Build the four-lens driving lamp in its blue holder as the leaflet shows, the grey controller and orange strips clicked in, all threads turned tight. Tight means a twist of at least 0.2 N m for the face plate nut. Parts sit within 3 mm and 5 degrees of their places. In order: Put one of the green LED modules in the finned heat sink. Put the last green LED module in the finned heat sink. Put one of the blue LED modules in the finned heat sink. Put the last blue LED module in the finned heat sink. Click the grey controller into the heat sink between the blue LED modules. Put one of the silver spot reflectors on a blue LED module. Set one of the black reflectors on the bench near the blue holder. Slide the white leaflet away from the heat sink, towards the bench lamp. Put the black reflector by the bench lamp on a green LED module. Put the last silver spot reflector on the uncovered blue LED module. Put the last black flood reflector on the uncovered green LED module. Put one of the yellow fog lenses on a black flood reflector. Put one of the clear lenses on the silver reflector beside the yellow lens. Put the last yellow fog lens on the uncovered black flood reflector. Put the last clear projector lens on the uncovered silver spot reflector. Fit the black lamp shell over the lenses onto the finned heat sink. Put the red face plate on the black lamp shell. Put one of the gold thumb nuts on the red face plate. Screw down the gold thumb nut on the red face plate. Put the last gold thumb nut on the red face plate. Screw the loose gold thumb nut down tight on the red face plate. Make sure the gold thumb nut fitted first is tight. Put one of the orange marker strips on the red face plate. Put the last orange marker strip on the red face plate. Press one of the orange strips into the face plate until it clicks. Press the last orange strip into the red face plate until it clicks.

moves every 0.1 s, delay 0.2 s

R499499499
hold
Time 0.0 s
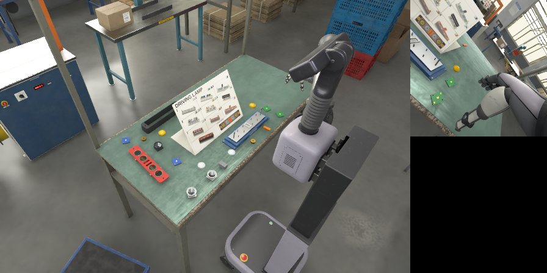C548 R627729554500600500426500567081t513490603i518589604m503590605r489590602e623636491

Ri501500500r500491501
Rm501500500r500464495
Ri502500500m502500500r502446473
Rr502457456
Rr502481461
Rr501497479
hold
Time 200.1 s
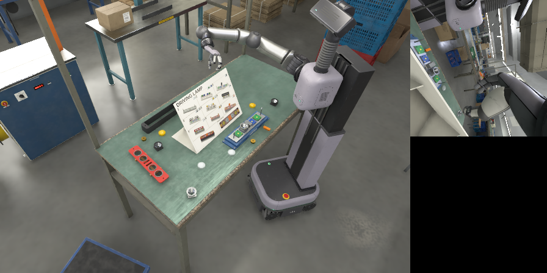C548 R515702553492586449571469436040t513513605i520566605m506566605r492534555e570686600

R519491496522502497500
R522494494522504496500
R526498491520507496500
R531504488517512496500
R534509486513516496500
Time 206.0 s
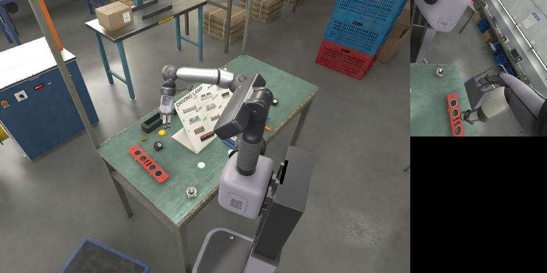C548 R464706457500600500479500402059t513503605i520575605m506575605r492534555e538677485

hold
hold
hold
hold
hold
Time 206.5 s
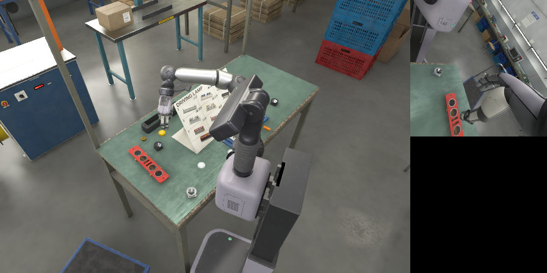C548 R463706456500600500479500402059t513503605i520575605m506575605r492534555e537677483

hold
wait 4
R500501499500502500500
R499503500500505500500
R499508501500510500500
R498512503500515500500
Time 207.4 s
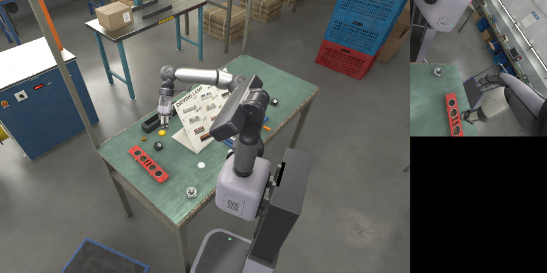C548 R463706456500600500478500402059t513503605i520575605m506575605r492534555e537677483

R498516503500519500500
R498517504500521500500
R498518504500523500500
R497518504500523500500
R497518504500523500500
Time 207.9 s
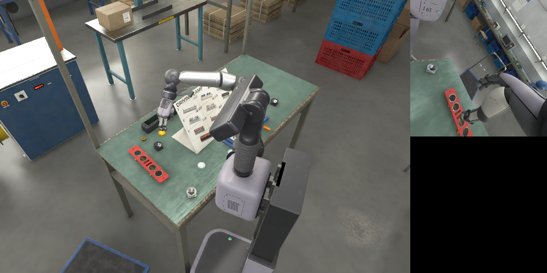C548 R462711458500600500457500410059t513503605i520575605m506575605r492534555e542679484

R497518504500523500500
R497518504500523501500
R497518504501523500500
R497518504501522500500
R497518504500522500500
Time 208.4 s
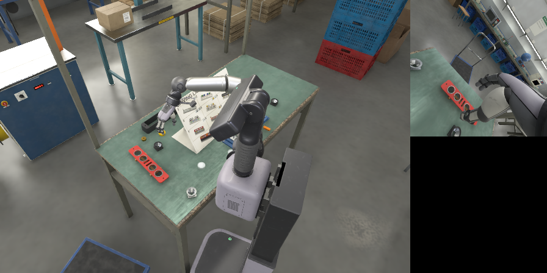C548 R461720460500600500429500430059t513503605i520575605m506575605r492534555e548683485

R497518504500522501500
R497518504500523501500
R497518504500523500500
R497519504500523500500e504507501
R497519504500523500500
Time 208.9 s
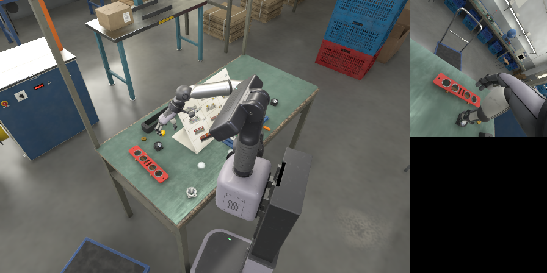C548 R459728462500600500410500457059t513503605i520575605m506575605r492534555e553686486

R497518505500523500500
R497518504500523500500
R497518504501523500500
R497518504501523500500
R497518504500523500500
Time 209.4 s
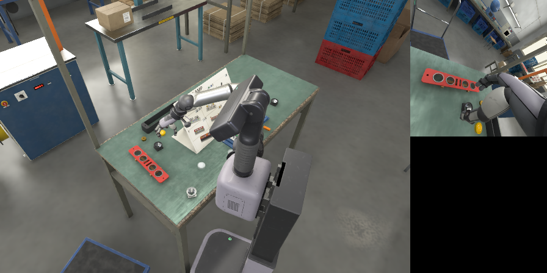C548 R458736465500600500400500490059t513503605i520575605m506575605r492534555e553687486

R497519504500523500500
R497519504500523500500
R497518504500523500500
R497518505500523500500
R497518504500523501500
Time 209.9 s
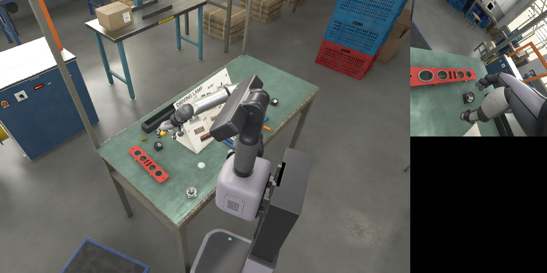C548 R457744467500600500403500525059t513503605i520575605m506575605r492534555e549685486

R497518504501523500500
R497518504501523500500e477499499
R497518504500523500500e477500499
R497518505500523500500
R497518505500523500500
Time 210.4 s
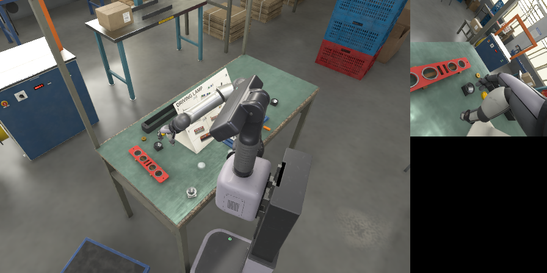C548 R456752469500600500417500556059t513503605i520575605m506575605r492534555e540682485

R496517505501523500500
R495515505501523500500
R494513506501523500500
R494511506500523500500
R493509507500523500500
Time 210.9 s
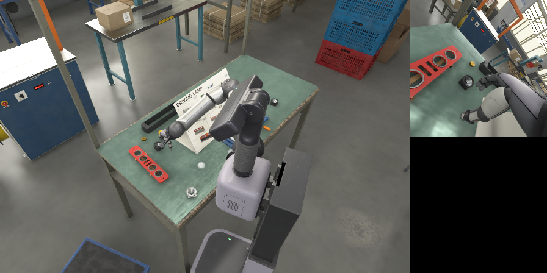C548 R454760472500600500441500581059t513503605i520575605m506575605r492534555e529682483

R492507507500522501500
R491505508500522501500
R491505508500522500500e479507493
R491504509501523500500
R490504508501523500500
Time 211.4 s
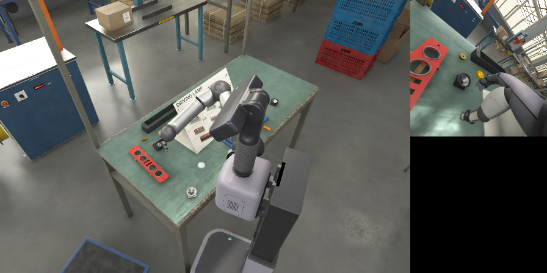C548 R451765475500600500472500596059t513503605i520575605m506575605r492534555e518683480

R490503508501523500500
R490503508500523500500
R490503509500523500500
R490504509500522500500
R490504508500522500500
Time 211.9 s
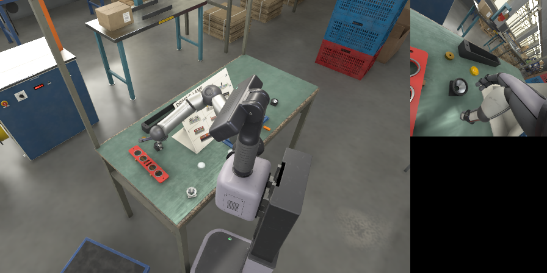C548 R447767479500600500506500600059t513503605i520575605m506575605r492534555e508686476

R490503508500522500500e482514490
R491504508501522500500e483516490
R492505507501520500500
R494507505501515500500
R496507502500510500500
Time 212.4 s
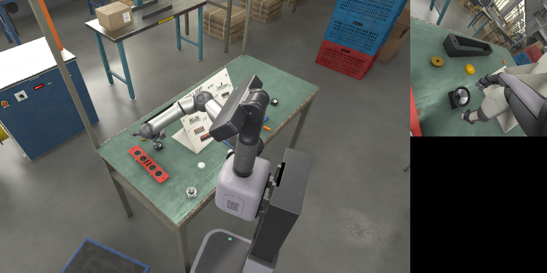C548 R442769484500600500539500592059t513503605i520575605m506575605r492534555e500691471

R498505500
hold
hold
hold
hold
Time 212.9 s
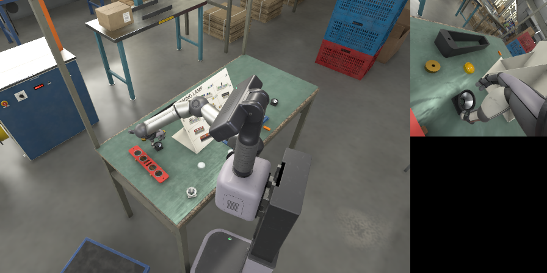C548 R440771485501600500552500585059t513503605i520575605m506575605r492534555e496695469

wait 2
R499503498500499501500
R498508497
R498512497
R499512498501499500500
hold
R501503499
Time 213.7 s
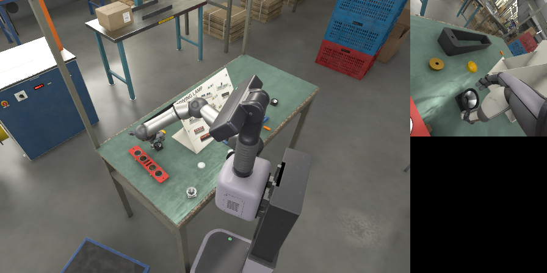C548 R440774485500600500551500586059t513503605i520575605m506575605r492534555e495696468

hold
Rt500504500i500495500m500496500
Ri500494500m500495500
Rt500504500m500495500
Rt500504500i500495500m500495500
Rt500504500i500495500m500495500
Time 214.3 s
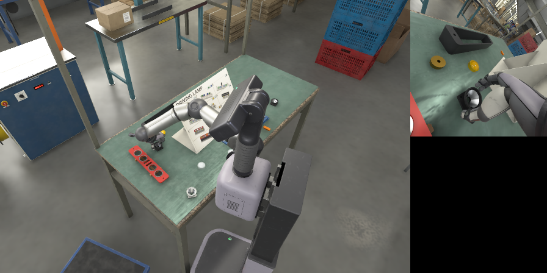C548 R440776485500600500551500586053t513506605i520571605m506572605r492534555e495697468

Rt500504500i500495500m500495500
Rt500504500i500495500m500495500
Rt500499500i500495500m500495500
Rt500505500i500498500m500498499
Rt501517498i499495499m499494498r500500498
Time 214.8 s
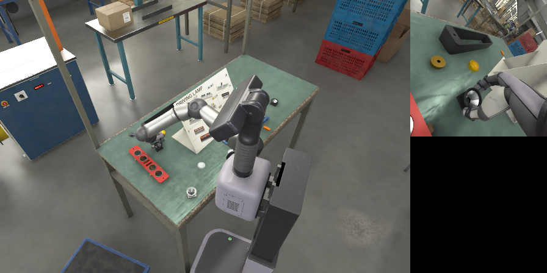C548 R440776485500600500551500586042t513510605i520564605m506565606r492534555e495697468

Rt502528494i499491498m499490497
Rt502528493i499488497m499488496r500500498
Rt502528493i499485497m500485496r500500498
Rr500500498
Ri498485497r500500498
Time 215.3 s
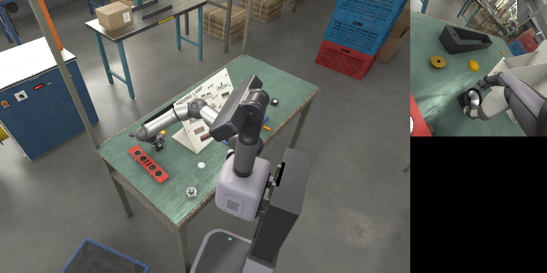C548 R440776485500600500551500586038t513513604i520563605m505564605r492534553e495697468

Ri498486497r500500498
hold
Rr500500498
hold
R500495499
R500488499r500501498
R500476499
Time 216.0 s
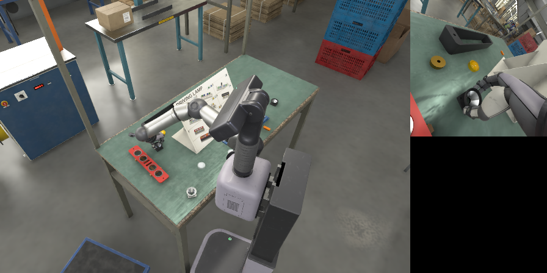C548 R440776485500600500551500586038t513512605i520562605m505564605r492534549e495697468

R501466499
R501455499e510479505
R501448497r500501499
R502447491500496500500
R503453483500492500500
